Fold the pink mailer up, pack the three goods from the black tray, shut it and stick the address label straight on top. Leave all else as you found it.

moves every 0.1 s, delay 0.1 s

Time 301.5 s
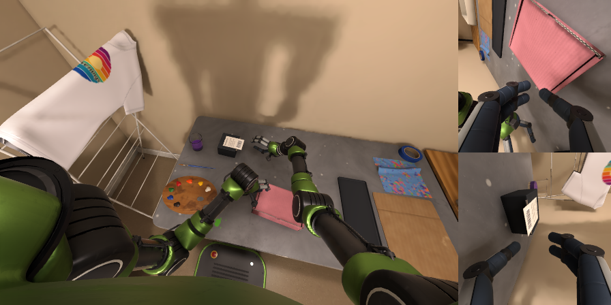C556 R540699395418527551474404508044t500469646i512530647m488530646e568638287 L541689324567571521430570488014t500516646i512485646m488485646e455657257

R500514499e500522499 L500514499e502521502
hold
hold
hold
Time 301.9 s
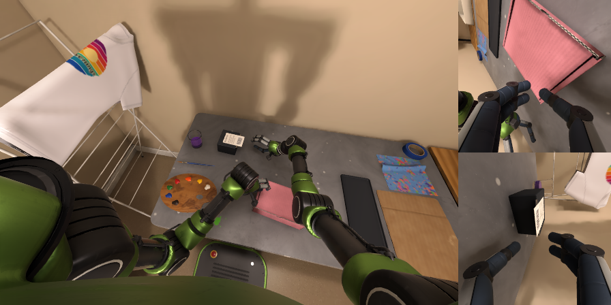C556 R540697395418527551474404508044t500469646i512530647m488530646e568639286 L541687324567571521430570488014t500516646i512485646m488485646e455658257

hold
R486506504t500505500i500495500m500495500
R473511508
R464512511t500505500i500495500
R464508510t500505500i500495500m500495500
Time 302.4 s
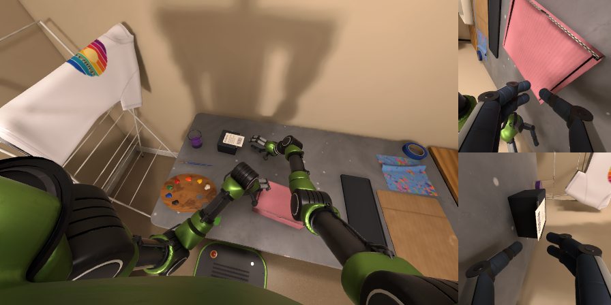C556 R535699397418527551474404508036t500473646i512526647m488526646e566638289 L541687324567571521430570488014t500516646i512485646m488485646e455658257

R468504509t500505500i500495500m500495500
R472502507t500505500i500495500
R479500505t500505500i500495500m500495500 L500500499
R484500503t500505500i500495500m500495500
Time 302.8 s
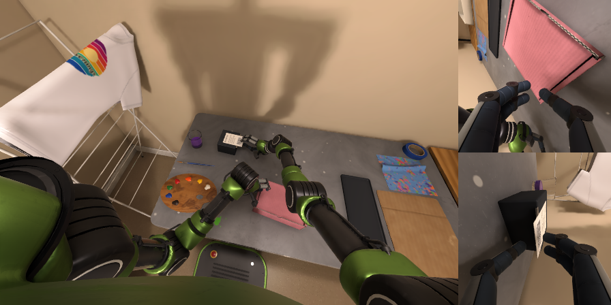C556 R524701400418527551474404508026t500478646i512521647m488521646e562633294 L541687324567571521430570488014t500516646i512485646m488485646e455658257

R491499501t500505500i500495500
Rt500505500i500495500m500495500
Rt500505500i500495500m500495500
Rt500505500i500495500m500495500
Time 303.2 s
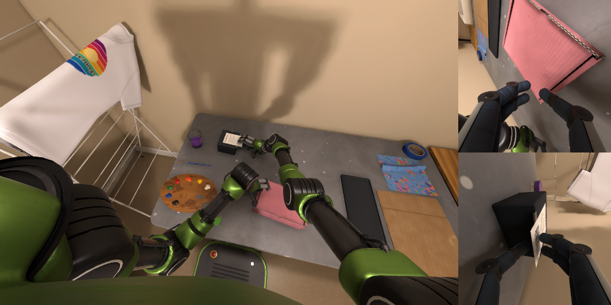C556 R521701401418527551473404508014t500484646i512515647m488516646e560632296 L541687324567571521430570488014t500516646i512485646m488485646e455658257

Rt500505500i500495500m500495500
Rt500505500i500495500m500495500
Rt500505500i500499500m500495500
Rt500505500m500495500
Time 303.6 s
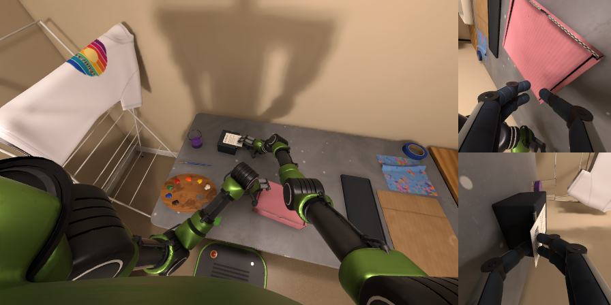C556 R521701401418527551474404508004t500490646i512511647m488510647e560632296 L541687324567571521430570488014t500516646i512485646m488485646e455658257

Rt500502500i500498499m500499500
Rt500503498i500494498m500497498
Rt500509495i500489496m500492496
Rt500514492i500485494m500487494
R502499498t500514492
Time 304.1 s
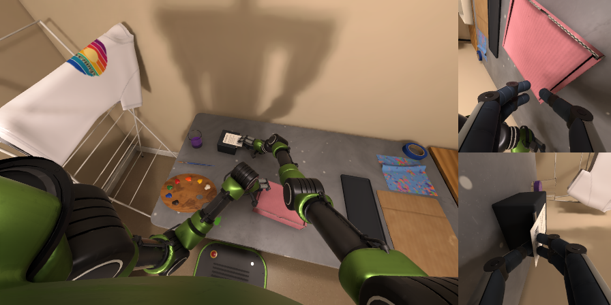C556 R521701401418527551474404508000t500493645i512511647m488509647e560632296 L541687324567571521430570488014t500516646i512485646m488485646e455658257

R505499497t500514492i500485493m500487494
R509498496
R512497495t500513493i500486494
R517494494
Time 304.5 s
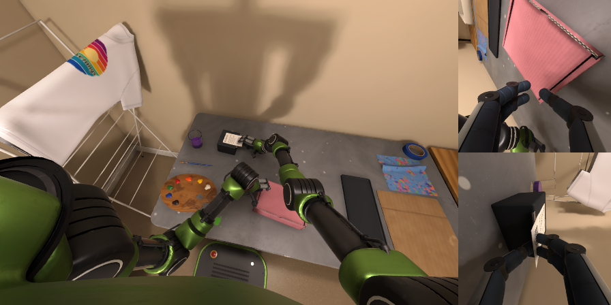C556 R522701401418527551474404508000t500495644i512509647m488508646e561632296 L542687324568571521430570488014t500516646i512485646m488485646e456658257

R519490493
R525483492t500511495i500486494m500487494
R531474490
R538464488501500500500
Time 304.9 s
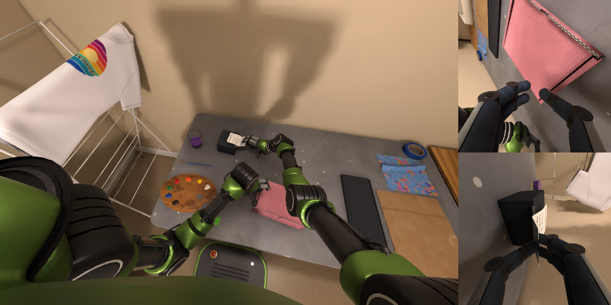C556 R528698399418527551474404508000t500497642i512509647m488508646e563636291 L541687324567571521430570488014t500516646i512485646m488485646e455658257

R544458486
R548456485
R549456484
R540464487
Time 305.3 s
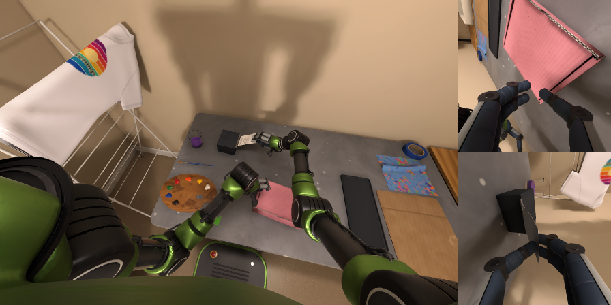C556 R542686395418527551473404508000t500497643i512508647m488508646e568641283 L541687324568571521430570488014t500516646i512485646m488485646e455658257

R524477492
hold
hold
hold
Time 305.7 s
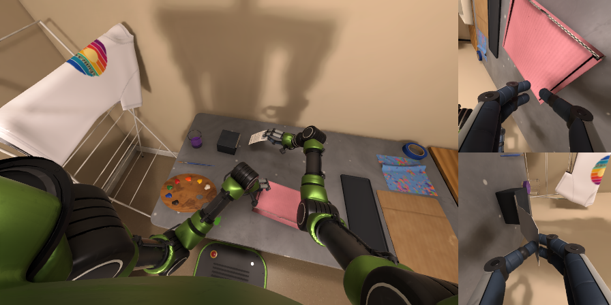C556 R552676392418527551473404508000t500497643i512508647m488508646e572643281 L541687324567571521430570488014t500516646i512485646m488485646e455658257

R499499499
R501498495
R508494474503499498500t500510496m500486494
R516490450507499496500
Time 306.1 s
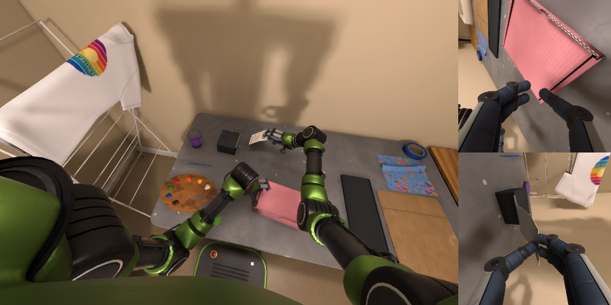C556 R552676392418527551474404507000t500497643i512508647m488508646e572643281 L541687324567571521430570488014t500516646i512485646m488485646e455658257

R521488430508499494500
R522486423508499494500
R521487421506499494500
R520490421505500494500
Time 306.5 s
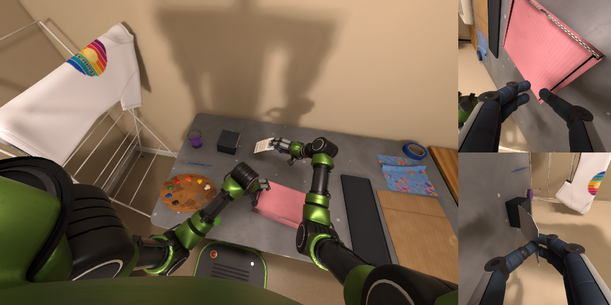C556 R559673373419527552468405500000t500496643i512508647m488508646e570652262 L541687324567571521430570488014t500516646i512485646m488485646e455658257

R517493420503501495500
R515495419501502496500
R512498418499502497500
R509503418496503499500
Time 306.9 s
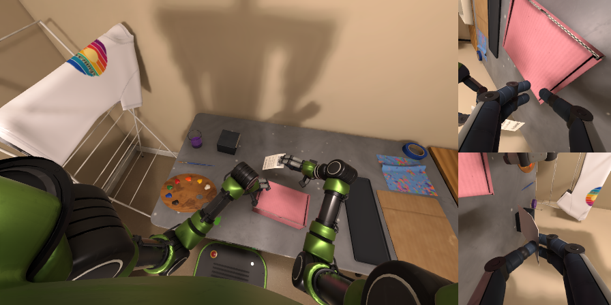C556 R565670346422531555462408497000t500496643i512508647m488508646e564657240 L541687324567571521430570488014t500516646i512485646m488485646e455658257

R505513420494504501500
R502520426492505503500
R500518448493504503500
R499510472t500509496i500486493m500486493
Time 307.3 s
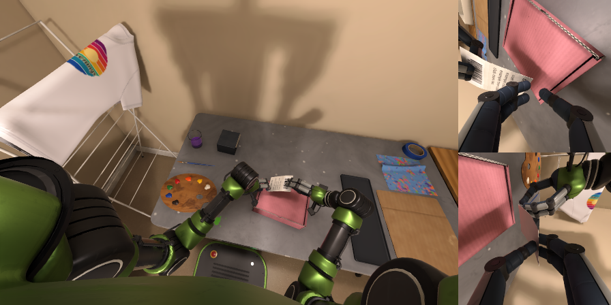C556 R568672322424534556461408502000t500496644i512508647m488508646e552657222 L541687324567571521430570488014t500516646i512485646m488485646e455658258

hold
R499501498
hold
hold
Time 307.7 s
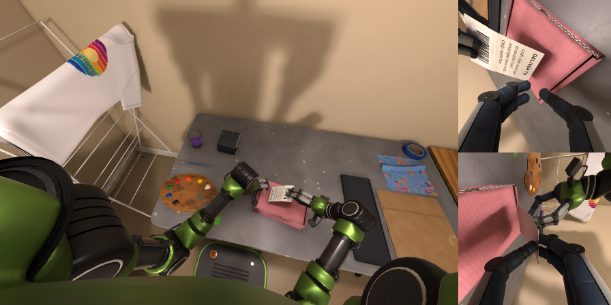C556 R568676313425535557463407508000t500496644i512508647m488508646e548656218 L541687324567571521430570488014t500516646i512485646m488485646e455658258

R498510500500500497500
R497520500500500495500
R501527498499500492500
R508527496498501490500 L501500499
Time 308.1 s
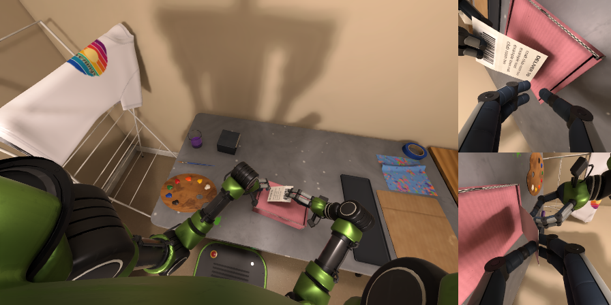C556 R568678313426536557462408508000t500496644i512508647m488508646e548656217 L541687324567571521430570488014t500516646i512485646m488485646e455658258

R513526493496501488500 L511502495
R515524493495500488500 L522505490
R514520493495500488500 L535507485
R511516495496500490500 L540509483
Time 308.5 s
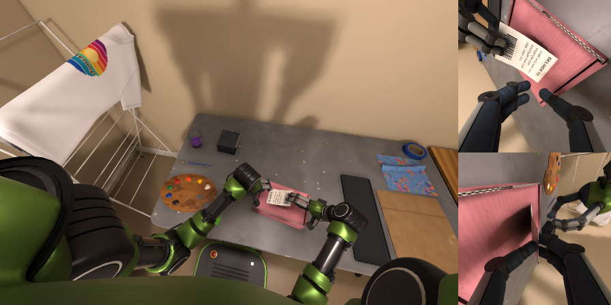C556 R571688311431547555450414512000t500496644i512508647m488508646e547656216 L545688323567571521430570488014t500516646i512485646m488485646e456658258

R507512496 L533511485
R503508497t500508496m500485492 L521514490
L509515495
L503515498
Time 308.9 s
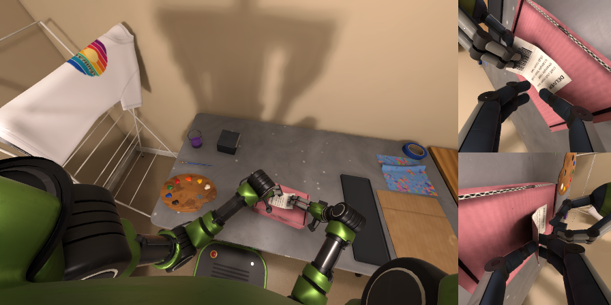C556 R574694310436555554443419514000t500496644i512508647m488508646e546656215 L556692318567571521430570488014t500516646i512485646m488485646e461657261

L500516498
L500516498
L500516498
L501516498t500506502
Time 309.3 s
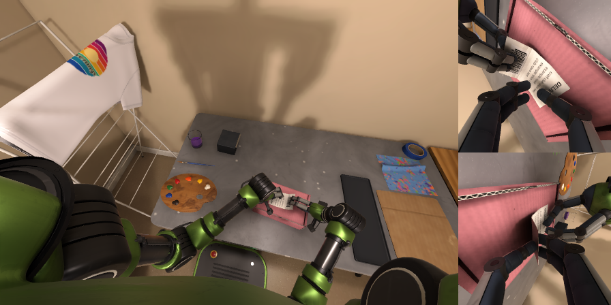C556 R575694310436555554443419514000t500496643i512508646m488507646e547656215 L557696318567571522430570488010t500512644i512485646m488485646e461657260

L501513499t500511504
L502511499t500515506
L502510499t500518507
Lt500521508
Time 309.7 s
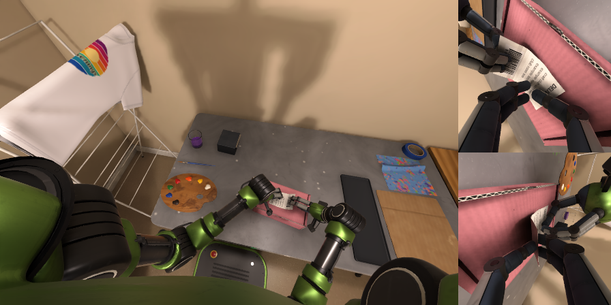C556 R575694310436555554443419514000t500496643i512507646m488507646e547656216 L557698319567571522430570488002t500504640i512485646m488485646e461657261

Lt500523508
Lt500526509
Rt500504498i500493497m500493496 Lt500528509
Rt500501500i500499500m500499500 Lt500530509
Rt500499500i500502500m500502500 Lt500533509
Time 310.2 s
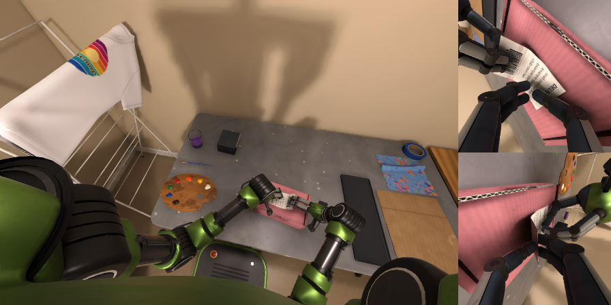C556 R575694310436555554443419514000t500495643i512507646m488507646e547656216 L557698319567571522430570489003t500505641i512485646m488485646e462657261

Rt500497500i500503500m500503500 Lt500535509
Rt500496500i500504500m500504500 Lt500536509
Rt500490501i500507500m500507500 Lt500537508
Rt500488501i500507500 Lt500538508
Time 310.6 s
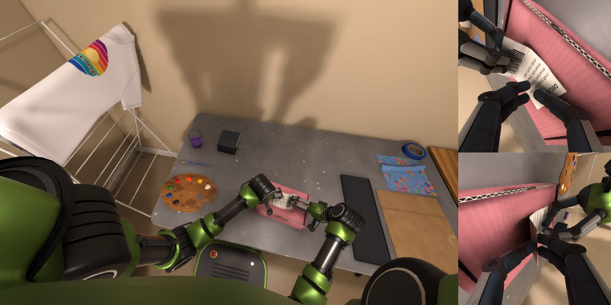C556 R575694310436555554443419514001t500493644i512510647m488510646e547656216 L558698319568570522430571489005t500507642i512485646m488485646e462657261

Rt500488501 Lt500539507
Rt500491501m500503500 Lt500539507
Rt500493501 Lt500540507
R501500502t500496501
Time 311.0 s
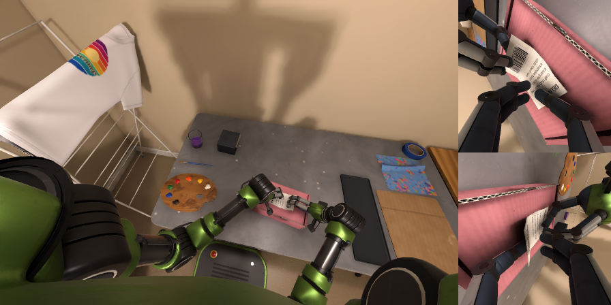C556 R575694310436555554443419514019t500480645i512517647m488516646e547656216 L558697319568570522431571489007t500509643i512485646m488485646e462657261

R500499502t500498501
R499498502t500500501
R498497503t500501501
R498497502t500502501
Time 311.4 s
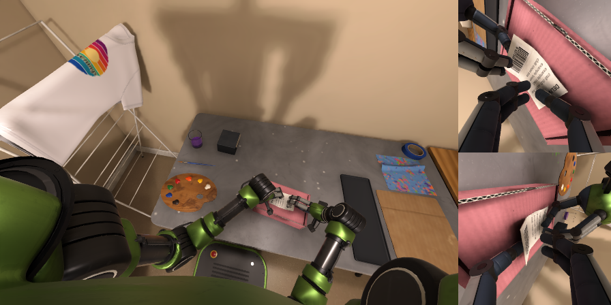C556 R575693310436555554443419514023t500477645i512517647m488517646e547656216 L558697319568570522431571489007t500509643i512485646m488485646e462657262

R499498502t500502501
R502499500
R506500499t500502500
R511500497
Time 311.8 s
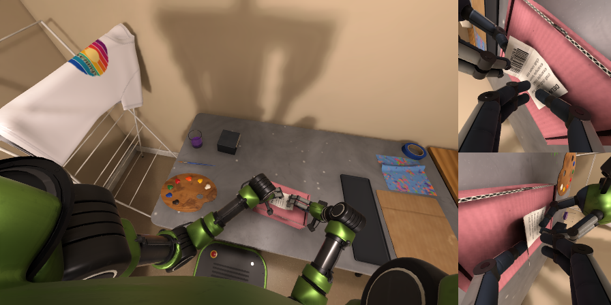C556 R574692311436555554443419514020t500480646i512517647m488517646e547656216 L558697319568570522431571489007t500509643i512485646m488485646e462657261

R514500496t500503499
R518499495t500504498
R521498493t500505497
R522497492t500506497
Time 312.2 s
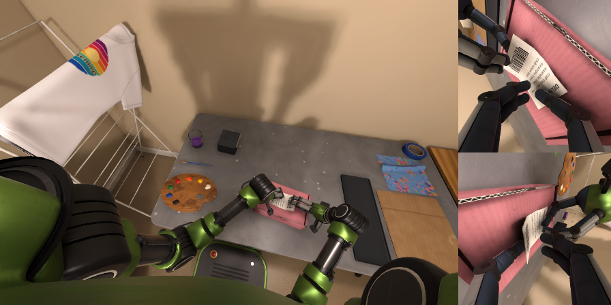C556 R577693309435554553443419514022t500478648i512517647m488517646e547656217 L559697318569569522431572489007t500509643i512485646m488485646e462657261

R523496492
R521496493t500506496
Rt500506496
Rt500506496
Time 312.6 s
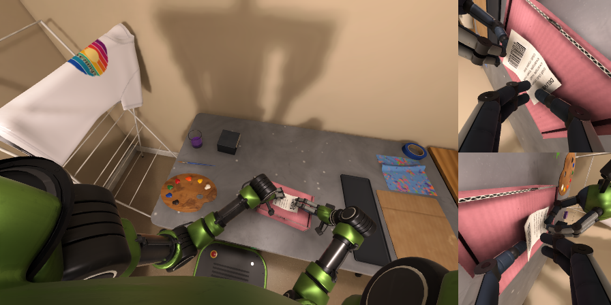C556 R581693307435554553444418514021t500479647i512517647m488517646e547656219 L559697318569569522431572489007t500509643i512485646m488485646e462657261

hold
Rt500499501
Rt500497502
hold
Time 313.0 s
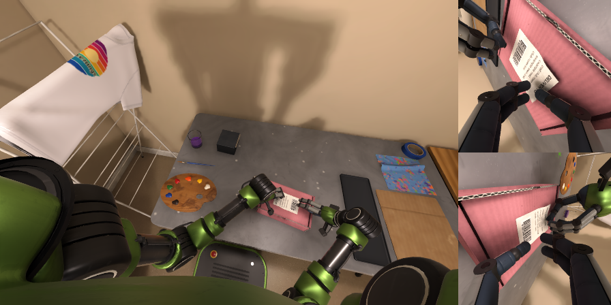C556 R584692307436555554443419514015t500485643i512517647m488517646e547656221 L559697319569569522431572489007t500509643i512485646m488485646e461657262

hold
R499501502
R498501503
hold
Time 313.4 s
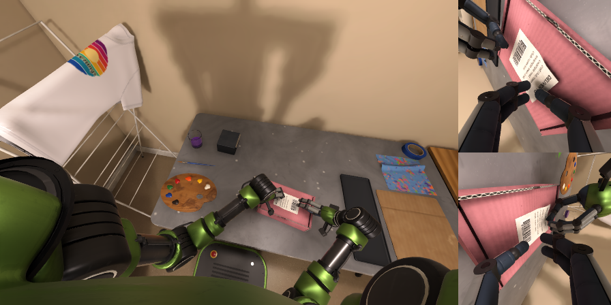C556 R584692307436555554443419514018t500482645i512517647m488517646e547656221 L559697319569569522431572489007t500509643i512485646m488485646e461657262

hold
hold
R523502504 L494512499
R544504508 L494509499
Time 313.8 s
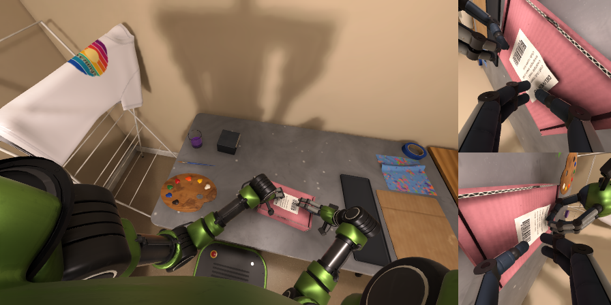C556 R584693307436555554443419514018t500482645i512517647m488517646e547656221 L559697319569569522431572489007t500509643i512485646m488485646e461657262

R548505516 L494507499
R533507522 L494505499
R515509520 L493505499
R505511514 L494506500
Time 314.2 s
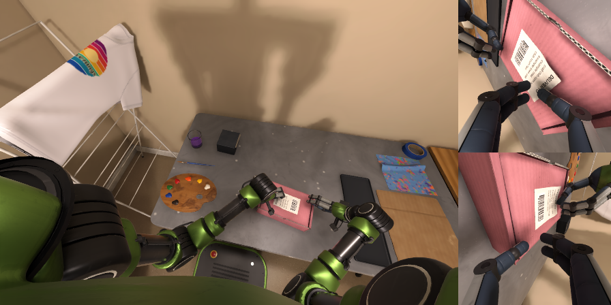C556 R597695312435554554443419514017t500483645i512517647m488517646e556658229 L558696318569570522431572489012t500514645i512485646m488485646e461657261

R500512507t500497501 L502507501499501502500
R499512504t500493502 L512509504499502502500
Rt500490504 L515509508
Rt500487505 L517511512t500528503
